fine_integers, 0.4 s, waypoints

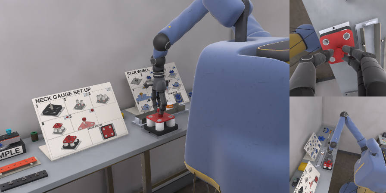R 575 -68 121, -1 0 -100, 94 -35 0, 22, tips 0 -22 176, 15 23 178, -15 23 177. Base. Camera -525 840 629, 77 -57 -29, -61 -79 -6
57529,-6759,12107,-25794,-17888,69,2219,0,-2192,17574,1517,2286,17767,-1517,2268,17742,0,0,0

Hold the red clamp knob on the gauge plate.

57705,-6608,12169,-30714,-6559,71,697,0,208,16574,1517,286,17067,-1517,368,17042,12,14,3
